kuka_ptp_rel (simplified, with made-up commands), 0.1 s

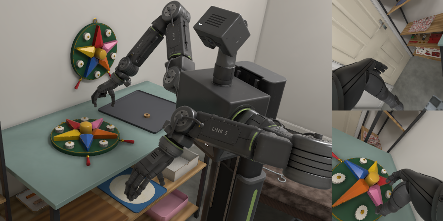R joints 29 140 -80 132 1 -5 112, 240 -518 149, 2 -1 -100, 94 -34 2, 62, tips 12 2 105, 20 76 105, 6 77 105, -9 35 54, -18 33 49. L joints 134 60 -119 142 74 -73 83, 407 179 259, 0 0 -100, -100 0 0, 81, tips 13 10 103, 18 -89 104, 3 -90 105, -11 -90 102, -24 -88 86. Torso joints 701. Base. Camera 775 788 831, -50 -75 -44, -86 51 10

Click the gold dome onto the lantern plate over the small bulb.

R: PTP_REL {A1 5.04, A2 1.64, A3 -3.46, A4 -3.79, A5 -3.92, A6 11.28, A7 -6.87}
R: GRIP(61.5)
L: PTP_REL {A1 0.03, A2 0.04, A3 0.01, A4 0.05, A5 0.00, A6 -0.02, A7 0.01}
